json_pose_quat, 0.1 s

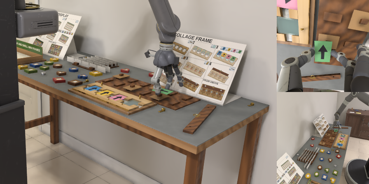R 547 -329 69, 1 0 -100, 100 -9 1, 51, tips 0 -38 176, 30 110 168, 0 36 178, -30 110 168. Base. Camera -802 -980 539, 82 47 -32, 51 -86 6
{"arm": {"position": [0.547, -0.329, 0.069], "rotation": [0.003, 0.739, 0.674, 0.001], "gripper": 0.051, "thumb": [0.000, -0.038, 0.176], "index": [0.030, 0.110, 0.168], "middle": [0.000, 0.036, 0.178], "ring": [-0.030, 0.110, 0.168]}, "base": [0.000, 0.000, 0.000]}

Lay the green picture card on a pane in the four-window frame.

{"arm": {"position": [0.515, -0.306, 0.068], "rotation": [-0.001, 0.870, 0.494, -0.001], "gripper": 0.037, "thumb": [0.000, -0.035, 0.175], "middle": [0.000, 0.032, 0.177]}}
